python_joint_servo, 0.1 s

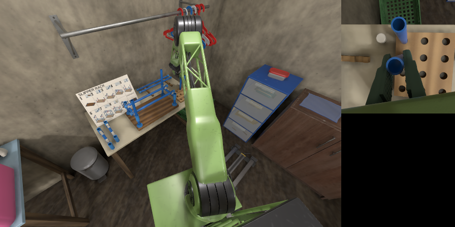R joints 13 57 84 -49 25 84, 1033 -297 144, 28 -38 -88, -81 -59 0, 18. Torso joints 711. Base. Camera 14 169 890, 62 -22 -75, -33 -95 0
arm.servo_j([0.222, 0.997, 1.468, -0.853, 0.428, 1.458])
arm.gripper.move(0.018)
torso.move(0.711)
base.move(0.000, 0.000, 0.000)

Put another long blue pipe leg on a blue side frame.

arm.servo_j([0.220, 0.958, 1.483, -0.814, 0.446, 1.417])
arm.gripper.move(0.000)
